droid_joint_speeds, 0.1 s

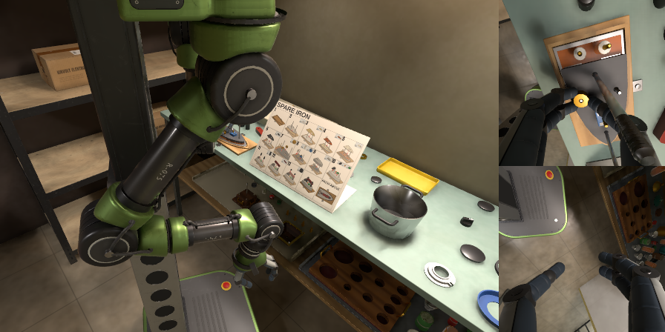R joints -3 -48 130 0 -104 1, 161 -216 2, 31 1 -95, 95 4 31, 49, tips 0 -34 146, 12 32 147, -12 32 147. L joints 73 -5 110 36 -88 118, 249 561 54, -1 -1 -100, 99 11 -1, 13, tips 0 16 145, 12 -15 146, -12 -13 146. Torso joints 677. Base. Camera -56 -688 775, 27 76 -59, 95 -30 4

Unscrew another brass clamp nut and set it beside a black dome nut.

[-0.01, 0.00, 0.00, 0.00, 0.00, 0.01, 0.61, 0.000, 0.000, 0.000, 0.000, 0.000, 0.000, 0.000, 0.000, 0.000, -0.35, -0.24, 0.22, -1.25, 0.96, 2.11, 1.00, 0.000, 0.000, 0.000, 0.000, 0.000, 0.000, 0.000, 0.000, 0.000, 0.000, 0.000, 0.000, 0.00]
